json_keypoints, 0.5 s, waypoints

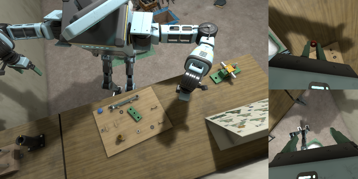R 353 -356 247, 0 0 -100, 0 -100 0, 110. L 347 506 124, 1 0 -100, 99 -14 1, 21. Base. Camera 705 358 973, -40 -14 -91, -16 98 -8
{"right": {"points": [352.3, -355.7, 366.7, 353.0, -290.5, 246.8, 352.7, -420.5, 246.6]}, "left": {"points": [345.4, 505.2, 244.3, 366.9, 502.9, 124.5, 326.7, 508.6, 124.1]}, "base": [0.0, 0.0, 0.000]}

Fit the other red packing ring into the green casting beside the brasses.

{"right": {"points": [352.4, -355.7, 367.3, 353.1, -290.6, 247.4, 352.9, -420.6, 247.3]}, "left": {"points": [214.4, 652.4, 252.2, 231.9, 657.9, 132.2, 197.8, 648.1, 132.1]}, "base": [0.0, 0.2, 0.000]}
